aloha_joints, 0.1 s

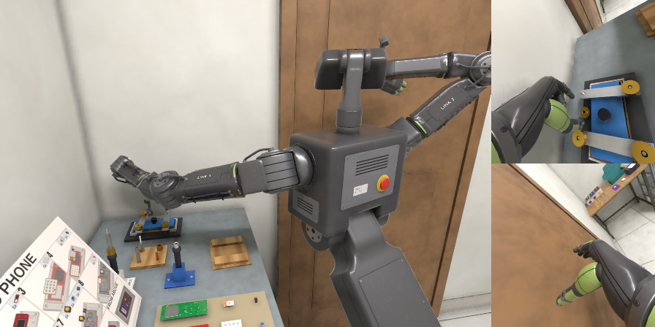R joints 34 144 30 141 -81 115 15, 216 -383 520, 82 -55 -14, -57 -80 -20, 96, tips 15 -12 123, 21 106 124, 4 106 125, -13 107 122, -28 104 102. L joints 67 47 -45 38 96 -97 -94, 534 432 59, 0 1 -100, -14 99 1, 30, tips 15 -16 124, 15 -78 125, 6 -44 75, -10 -40 66, -22 -39 59. Torso joints 368. Base. Camera -529 609 578, 84 -45 -32, -48 -88 -2
[1.163, 0.813, -0.794, 0.667, 1.670, -1.687, -1.642, 0.31, 0.015, -0.016, 0.124, 0.015, -0.078, 0.125, 0.006, -0.044, 0.075, -0.010, -0.040, 0.066, -0.022, -0.039, 0.059, 0.587, 2.511, 0.531, 2.458, -1.417, 2.011, 0.266, 1.00, 0.015, -0.012, 0.123, 0.021, 0.106, 0.124, 0.004, 0.106, 0.125, -0.013, 0.107, 0.122, -0.028, 0.104, 0.102, 0.368, 0.000, 0.000, 0.000]

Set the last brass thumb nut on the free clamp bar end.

[1.145, 0.802, -0.791, 0.646, 1.666, -1.669, -1.665, 0.31, 0.015, -0.015, 0.124, 0.015, -0.078, 0.125, 0.006, -0.044, 0.075, -0.010, -0.040, 0.066, -0.021, -0.039, 0.060, 0.587, 2.511, 0.531, 2.458, -1.417, 2.011, 0.266, 1.00, 0.015, -0.012, 0.123, 0.021, 0.106, 0.124, 0.004, 0.106, 0.125, -0.013, 0.107, 0.122, -0.028, 0.104, 0.102, 0.368, 0.000, 0.000, 0.000]
